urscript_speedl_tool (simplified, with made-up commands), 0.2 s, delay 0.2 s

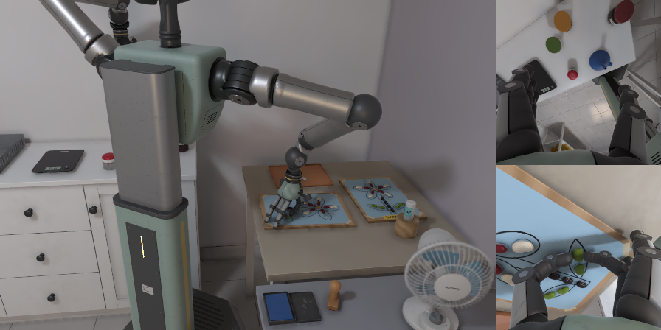R 157 823 1250, -7 99 -7, -77 -10 -63, 14, tips 0 -17 129, 23 83 143, 0 15 131, -23 82 143. L -508 412 1701, 0 100 0, 91 0 -42, 126, tips 0 76 145, 23 -74 147, 0 -74 147, -23 -74 147. Base. Camera 839, 1 44 90, 100 -1 0

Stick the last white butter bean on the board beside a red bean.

right: speedl(in_tool([-0.006, 0.001, -0.037, 0.00, 0.00, 0.00]), a=5)
right: rq_move(221)
right: set_thumb([0.000, 0.000, 0.000])
right: set_index([0.000, 0.000, 0.000])
right: set_middle([0.000, 0.000, 0.000])
right: set_ring([0.000, 0.000, 0.000])
left: speedl(in_tool([0.000, 0.000, 0.000, 0.00, 0.00, 0.00]), a=5)
left: rq_move(0)
left: set_thumb([0.000, 0.000, 0.000])
left: set_index([0.000, 0.000, 0.000])
left: set_middle([0.000, 0.000, 0.000])
left: set_ring([0.000, 0.000, 0.000])
set_base([0.000, 0.000, 0.00])
